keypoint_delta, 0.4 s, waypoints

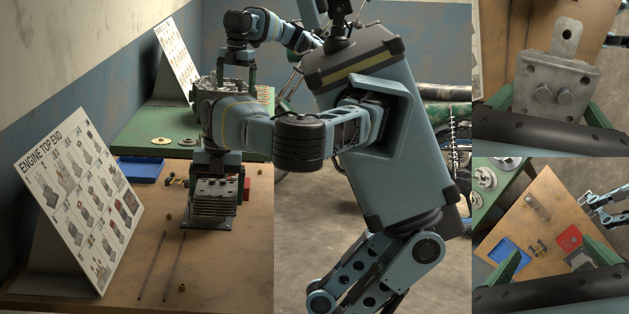R 13 444 2023, 0 100 0, 83 0 -56, 110. L -28 583 1408, 0 100 -1, 100 0 -4, 100. Base. Camera 760, 1 32 95, 100 -3 0

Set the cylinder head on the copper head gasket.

R500500500 L489414620480499500520500501
